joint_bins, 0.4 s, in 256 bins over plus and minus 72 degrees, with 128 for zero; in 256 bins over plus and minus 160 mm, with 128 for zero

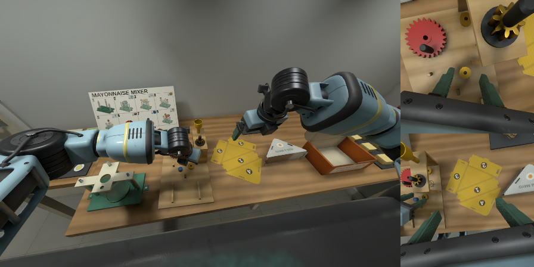R joints 88 56 -67 127 -104 96 61, 416 -236 248, 33 3 -94, 11 -99 1, 109. L joints 90 16 -101 98 -117 68 62, 455 -17 74, 29 -16 -94, -47 -88 1, 51. Torso joints 511. Base. Head -8 44. Camera 102 -12 580, 71 -10 -70, -14 -99 0

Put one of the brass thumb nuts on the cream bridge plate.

128 128 128 128 128 128 128 252 126 127 127 126 126 127 128 117 128 128 128 128 128 128
